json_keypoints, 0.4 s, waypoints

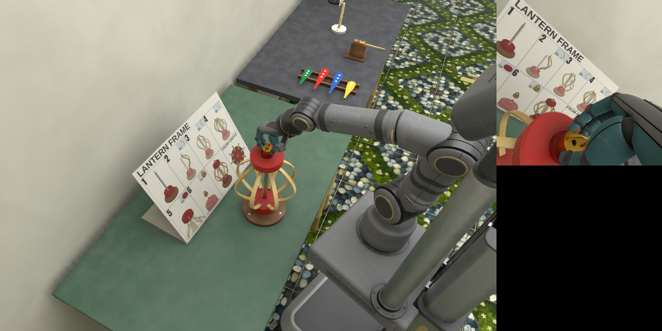R 412 117 304, 0 1 -100, 100 1 0, 20, tips 12 22 104, 20 55 105, 4 54 106. Base. Camera -57 639 1066, 46 -44 -77, -69 -72 0
{"arm": {"points": [412.5, 116.3, 423.7, 392.2, 116.9, 303.8, 432.0, 117.3, 303.7], "thumb": [12.0, 22.0, 104.4], "index": [19.7, 54.6, 105.1], "middle": [4.3, 54.0, 105.5]}, "base": [0.0, 0.0, 0.000]}

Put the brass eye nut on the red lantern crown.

{"arm": {"points": [411.8, 117.5, 424.0, 404.2, 127.2, 304.0, 419.6, 107.8, 304.0], "thumb": [14.4, 41.6, 98.4], "index": [18.2, 44.6, 102.0], "middle": [4.4, 43.1, 101.2]}}
